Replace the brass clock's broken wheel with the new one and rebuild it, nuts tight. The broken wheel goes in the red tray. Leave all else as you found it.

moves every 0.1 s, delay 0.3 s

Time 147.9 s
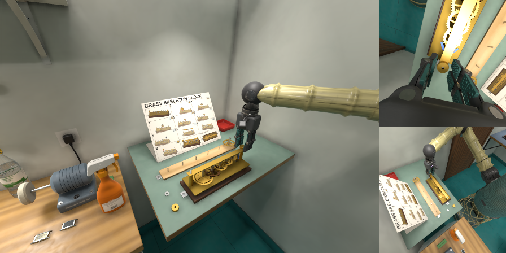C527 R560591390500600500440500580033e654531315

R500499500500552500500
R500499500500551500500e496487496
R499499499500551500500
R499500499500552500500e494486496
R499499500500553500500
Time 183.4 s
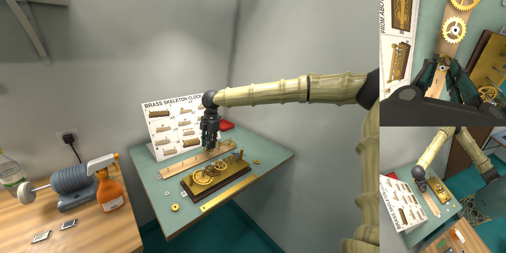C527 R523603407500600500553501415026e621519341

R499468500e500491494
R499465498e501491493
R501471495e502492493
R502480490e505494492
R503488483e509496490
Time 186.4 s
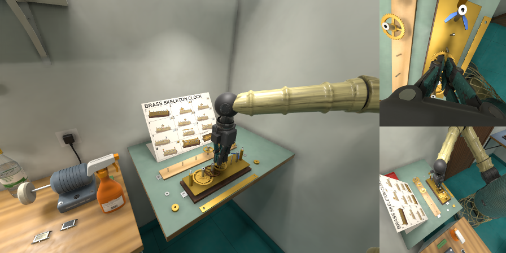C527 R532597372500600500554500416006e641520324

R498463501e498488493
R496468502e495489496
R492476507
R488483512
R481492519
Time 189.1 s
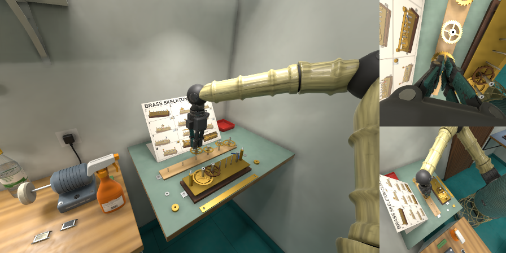C527 R507595397500600500554500416006e612511342

R499504499
R499505499
R500505500
R500504500
R500504500
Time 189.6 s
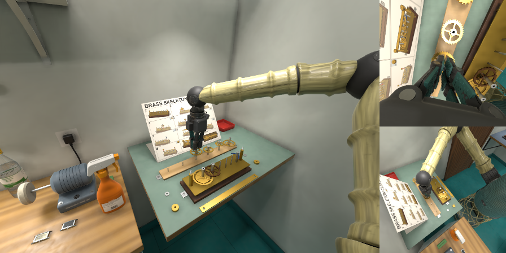C527 R507597397500600500554500416006e611512342

R499505500
R499505500
R500504499
R500504499e501504502
R500505500e501504502
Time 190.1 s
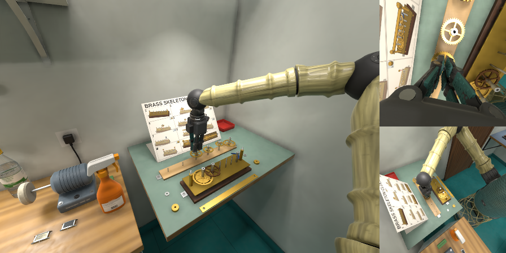C527 R507600397500600500554500416006e611512343

R499504500e500503502
hold
hold
R500499500
R500500500
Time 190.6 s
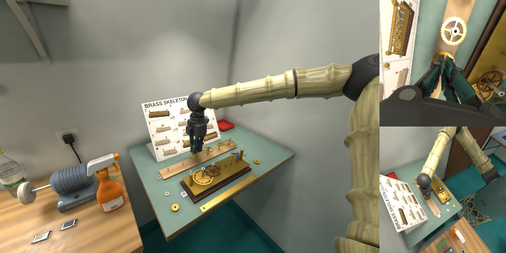C527 R507603397500600500554500416006e611514344

hold
R500500500500500500520
hold
hold
hold
R499498499
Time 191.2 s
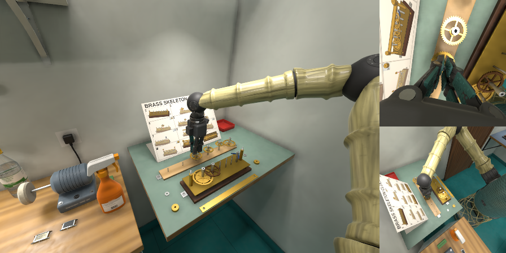C527 R507603397500600500554500416009e611514344

R499493499
R500485500
R500474500e501492494
R500466499e502490492
R501468497e503491491
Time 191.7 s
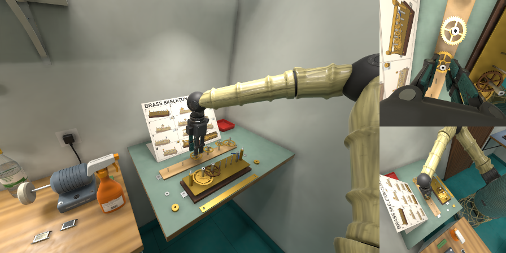C527 R507602397500600500554500416026e611513344

R503476493e504493491
R506484487e509495490
R510491480e515498488
R515497470e522500484
R519499463e527502480
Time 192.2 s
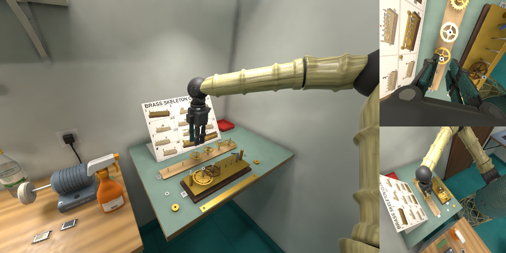C527 R508587395500600500554501416026e613509339

R521499459e530504478
R521500460e529506479
R517502467e524507483
R512506476e517507489
R507512484e510506495
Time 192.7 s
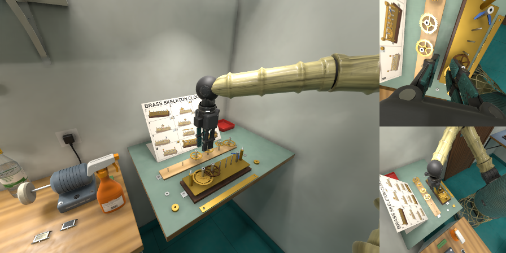C527 R517585379499600501554501416026e626509330

R504517490e505506500
R502521496e501507504
R500523499e499507506
R499517500e499505505
R500508500
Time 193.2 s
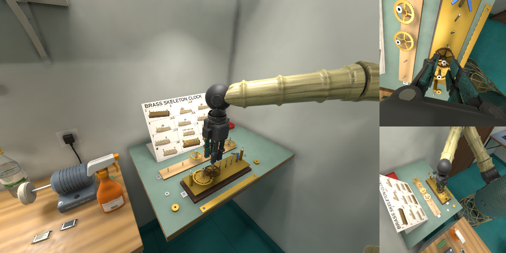C527 R523590367500600501554501416026e635513324

R500502499
hold
R499500500
R499500500500501500474
hold
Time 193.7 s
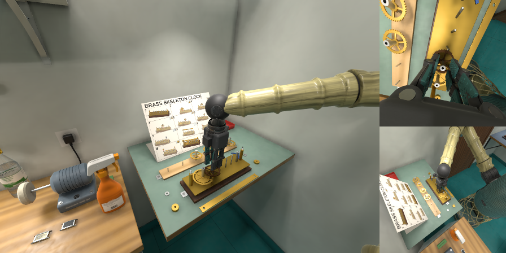C527 R524597367500600500554500416026e634515326

hold
hold
hold
hold
R500494500
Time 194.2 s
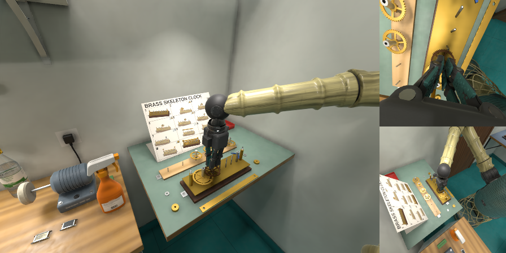C527 R523597367500600500553500415007e634515326

R500487500
R499475500e501494494
R500465500e501492492
R502460504500498500500e502491491
R506464509500496500500e502494492
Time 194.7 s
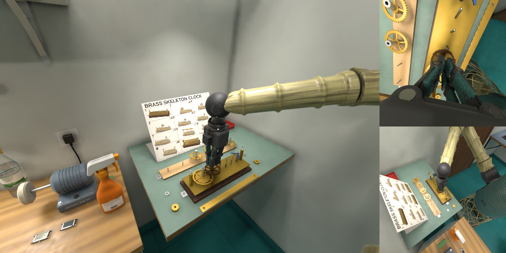C527 R524594367500600500553500415006e634514325

R514476521501493499500e505502496
R521489531500489499500e507511501
R526497539500487500500e508516505
R528500542500486500500e508516505
R528500541501485499500e506514506
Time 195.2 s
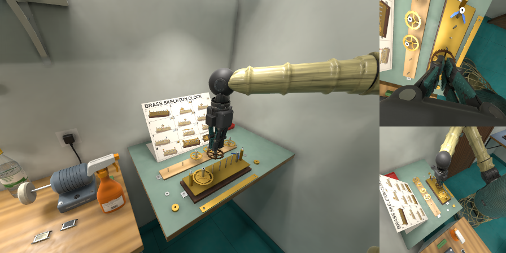C527 R527577371500600501558501419006e636512322

R527500542501485499500e504513506
R528500543501485499500e502512507
R528500542501485500500e501511507
R528500543501485500500e499509508
R528500542501485500500e497508509
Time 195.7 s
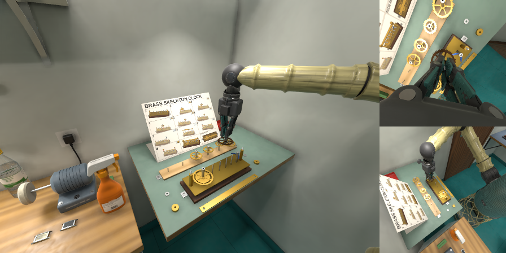C527 R540576391500600500576501435006e640520325

R528500542501485499500e496508510
R528500543501485499500e494507512
R528500543501485499500e492506513
R528500543501485500500
R526500543501485500500
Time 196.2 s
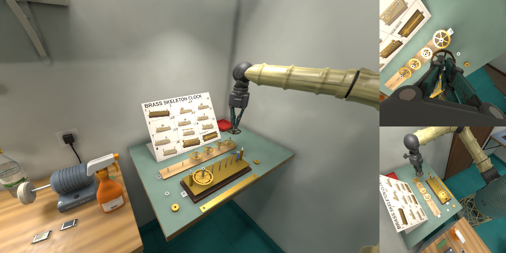C527 R556576417499600500592501461006e639525329

R524500544501485499500
R519500546501485499500e478504522
R512499546501486499500e473505525
R505499546501486499500e467504527
R497499545501486499500e461504529
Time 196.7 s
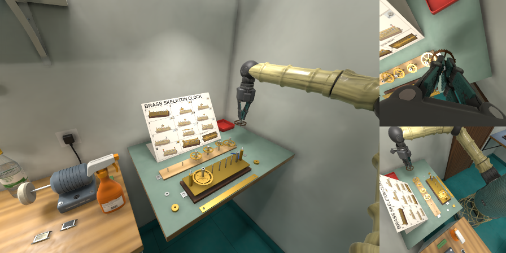C527 R570576438499600500599501486006e632528337

R488499545502486499500e456506531
R481500544502487499500
R476500544501486500500
R472500543501485500500
R473504539501486499500
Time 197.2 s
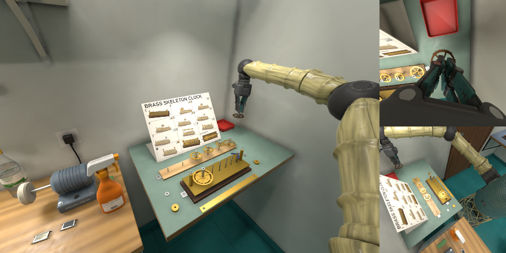C527 R574576463499600499599501512006e613531353

R477511532502488499500
R484523521501488499500
R491533512501488499500
R496535505501490500500e508516503
R499530501501493500500
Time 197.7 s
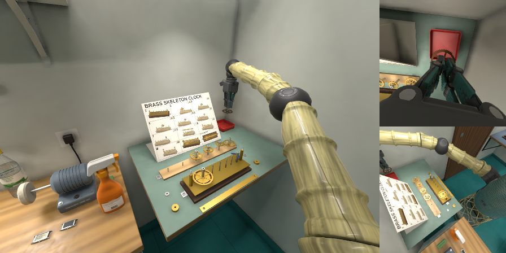C527 R561578487498600500592502539006e580540369

R499519499500496500500
R499508499
hold
hold
hold
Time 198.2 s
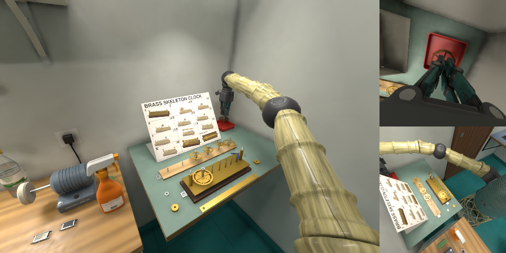C527 R558594490499600500585500553006e579547371

R499499500
hold
hold
hold
R500505499
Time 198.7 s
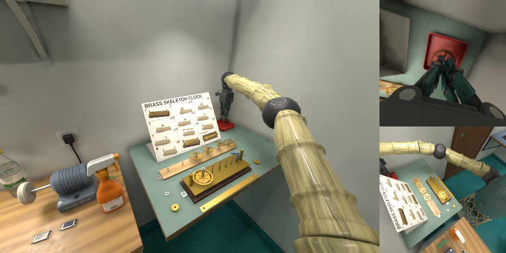C527 R558595490499600500585500553006e579547371

R499511499
R499518500
R499521500
R499516499
R500507499
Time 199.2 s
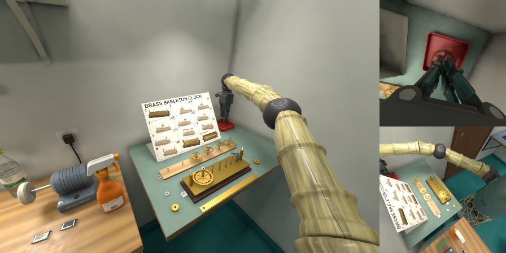C527 R558597490499600500585500553006e580548372

R500501499
hold
hold
R499499500500500500520
hold
hold
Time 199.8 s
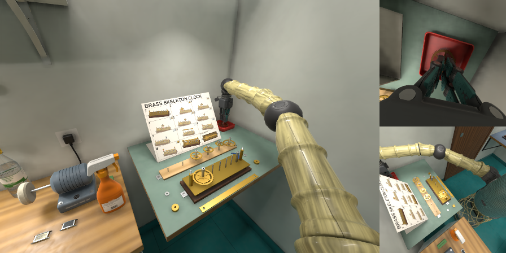C527 R558604490499600500585500553006e582550372

hold
R500496499
R500489499
R500479499500505500500
R500470497500512500500
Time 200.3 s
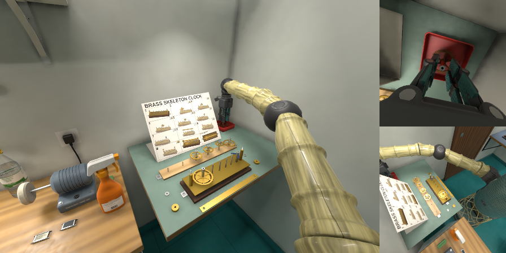C527 R558604490499600500585501553026e582550372

R504471492501517500500e511484494
R510480482501517500500e533483488
R518490472500519500500
R524496463500523500500
R525498458500525501500
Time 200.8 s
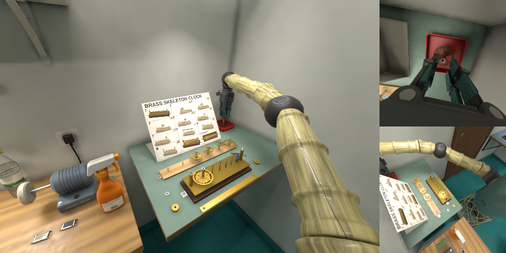C527 R559593488499600501592500540026e583545370

R524499457499524501500e555488468
R519500460499522501500e546493472
R512501463499520500500e538494474
R506500464499519500500e531494476
R500498465499518500500e526495478
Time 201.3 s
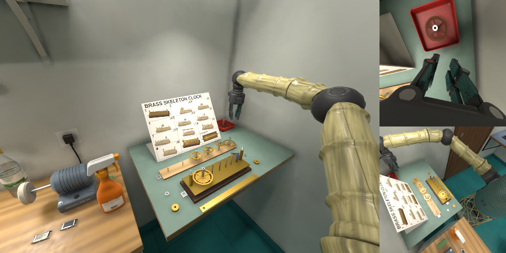C527 R571591470500600502600500499026e612535356

R493499467499517500500
R487500469499517501500
R481500469499518501500
R475499469499520500500
R471499469499521500500e505493492
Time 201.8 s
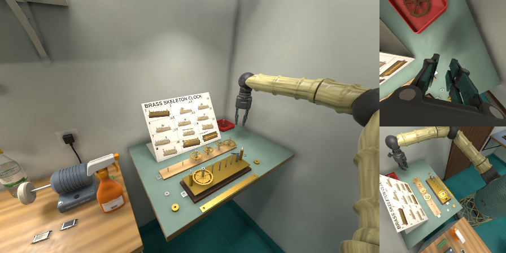C527 R573591451500600501593501464026e629532343

R469500469500521500500e504494493
R474504473500520500500
R480511480499518500500
R487519488499515501500
R495526495499512501500
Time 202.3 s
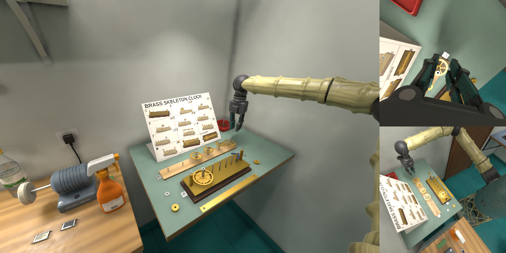C527 R561591434500600501574501433026e633528337

R500524499500508500500e501508504
R499514500500503500500
R499505499500501500474
hold
hold
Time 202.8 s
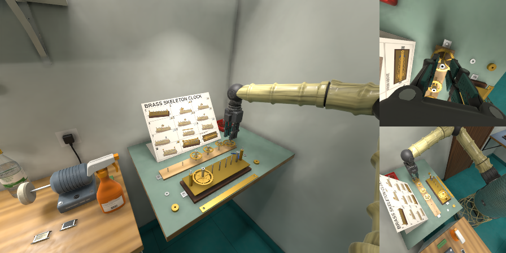C527 R555601428500600501554501416026e633528337

hold
hold
hold
R499494500
R500487500
